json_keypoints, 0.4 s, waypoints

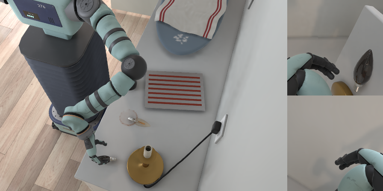R 371 -116 461, 29 96 -2, 94 -29 -19, 81, tips 13 -10 103, 18 89 104, 3 90 105. L 500 419 73, -23 57 -79, -94 -34 3, 54, tips 12 -6 105, 20 -73 106, 5 -73 105. Camera 766 620 1145, -46 -10 -88, -28 96 4
{"right": {"points": [336.0, -231.2, 464.0, 323.5, -101.9, 470.7, 417.9, -130.9, 451.6], "thumb": [12.6, -10.3, 103.3], "index": [17.8, 89.0, 104.3], "middle": [3.4, 89.6, 105.3]}, "left": {"points": [527.4, 350.4, 167.0, 464.9, 406.6, 73.6, 534.9, 431.9, 71.6], "thumb": [12.2, -5.6, 104.9], "index": [20.2, -72.6, 105.5], "middle": [5.4, -72.6, 105.1]}}

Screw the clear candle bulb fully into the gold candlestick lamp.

{"right": {"points": [334.5, -229.4, 464.7, 322.2, -100.1, 471.2, 416.6, -129.2, 452.3]}, "left": {"points": [398.9, 448.5, 225.9, 344.3, 475.9, 116.2, 416.9, 485.6, 107.4], "thumb": [12.3, -6.6, 104.4], "index": [20.2, -72.8, 105.5], "middle": [5.4, -72.2, 105.4]}}
